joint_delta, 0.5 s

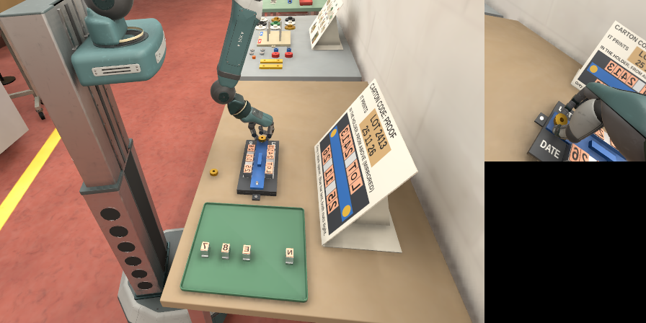R joints -1 73 127 -58 18, 432 30 50, 4 19 -98, 97 -23 0, 12, tips 15 28 124, 16 65 125, 7 44 67. Torso joints 931. Base. Camera 296 -849 671, 5 77 -63, 99 -11 -5

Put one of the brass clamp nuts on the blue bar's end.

R500501499500500508t500495500i500505500m500500502 B500500500
